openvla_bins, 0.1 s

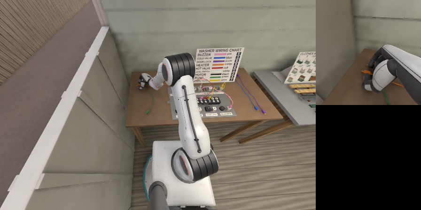R -180 -195 1010, -57 36 74, -5 -92 40, 15, tips 24 40 155, 25 92 156, 9 62 106, -14 57 94, -31 56 85. Base. Head 0 56. Camera 751, 0 -55 -83

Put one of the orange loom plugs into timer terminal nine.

128 130 131 128 128 128 21 128 128 128 128 127 128 128 128 128 128 128 128 128 128 128 128 128 128 128 128
